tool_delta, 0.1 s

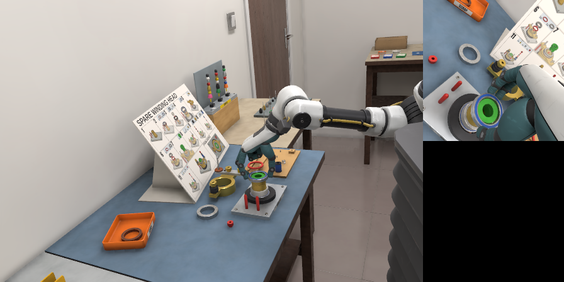R 68 477 916, 0 100 0, -97 0 23, 50, tips 15 14 125, 24 80 126, 7 79 126, -10 42 57, -22 41 53. Base. Camera 567, -5 37 93, 99 13 0

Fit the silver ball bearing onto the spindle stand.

R501500506500500500486t500507500i499497500m500496499r500500500l500500500 B500500500
